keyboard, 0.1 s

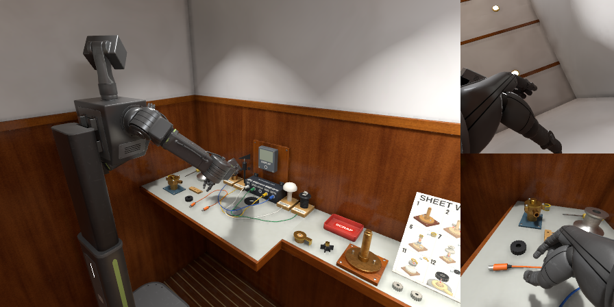R -149 644 1191, -48 83 -29, -54 -2 84, 13, tips 13 21 104, 13 58 106, 6 36 62, -9 34 55, -18 33 50. L -448 243 1354, -6 -69 72, -57 61 55, 81, tips 13 10 103, 18 -89 104, 3 -90 105, -11 -90 102, -24 -88 86. Base. Camera 731, -1 35 94, 100 3 0

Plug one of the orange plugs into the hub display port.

R> a9 f2 w1 q4
